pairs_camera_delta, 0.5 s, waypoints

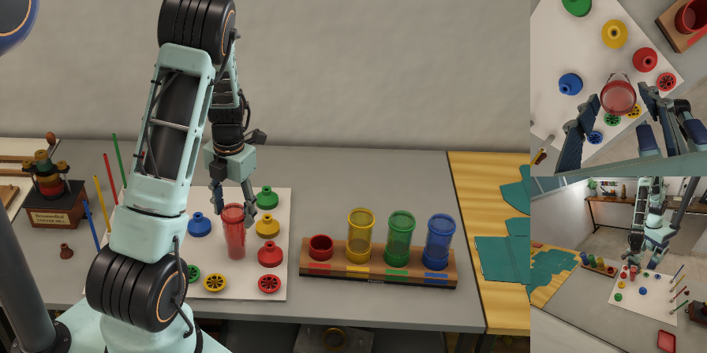R -69 79 1341, 2 77 64, 83 34 -44, 70. Base. Camera 1058, -3 -77 -64

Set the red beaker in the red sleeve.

position x=+0 y=+0 z=+1 rotation rx=+0.1 ry=+0.0 rz=+0.0 grip=-19
